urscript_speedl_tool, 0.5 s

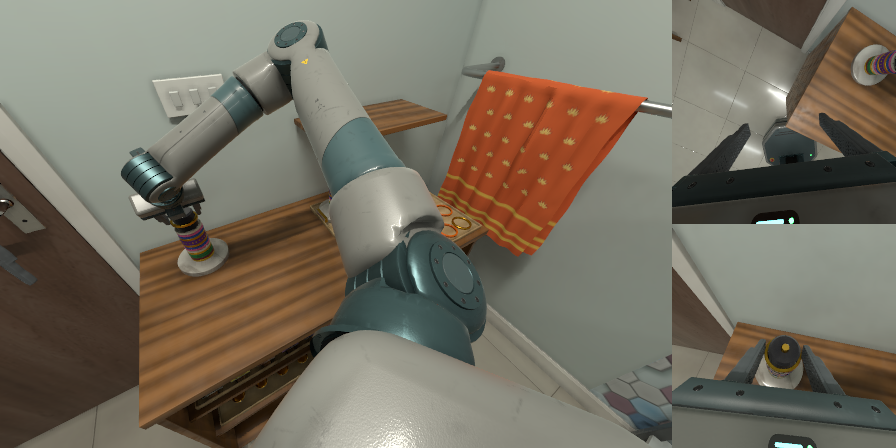R -422 425 520, -37 76 53, 82 0 57, 67. L -490 298 157, 0 100 0, 40 0 92, 128. Base. Head -66 41. Camera 604, 0 66 75, 100 0 0

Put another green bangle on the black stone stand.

speedl(in_tool([-0.012, 0.001, 0.016, 0.00, -0.01, 0.00]), a=5) # right
rq_move(79) # right
speedl(in_tool([0.001, 0.000, 0.000, 0.00, 0.00, 0.00]), a=5) # left
rq_move(0) # left
set_base([0.000, 0.000, 0.000])
set_head([0.00, 0.00])
